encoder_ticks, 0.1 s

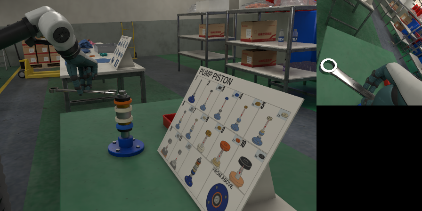R joints 16 48 96 76 -81 -45, 470 -391 1001, 6 1 -100, 61 79 4, 14, tips 14 32 124, 23 61 125, 6 61 125, -10 42 56, -22 41 51. Torso joints 444. Base. Camera 333 -1316 1209, 38 88 -29, 91 -40 -4
2233,2597,3143,2918,1127,1533,14,14,32,124,23,61,125,6,61,125,-10,42,56,-22,41,51,444,0,0,2048

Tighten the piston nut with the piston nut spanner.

2248,2587,3134,2900,1116,1532,0,16,56,115,22,51,121,5,49,119,-10,42,56,-21,41,52,444,0,0,2048
